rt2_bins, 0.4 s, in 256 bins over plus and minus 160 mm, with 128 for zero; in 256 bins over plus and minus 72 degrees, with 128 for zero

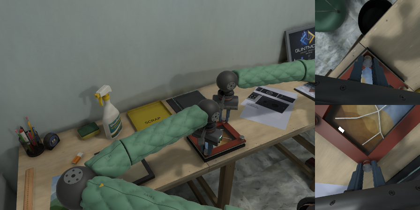R 686 -44 54, 0 0 -100, 61 79 0, 20. L 558 139 55, 0 0 -100, 88 47 0, 20. Camera -35 563 844, 75 -29 -60, -42 -90 -9

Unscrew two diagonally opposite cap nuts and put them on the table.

0 128 128 129 129 128 206 255 128 128 128 128 128 205 255
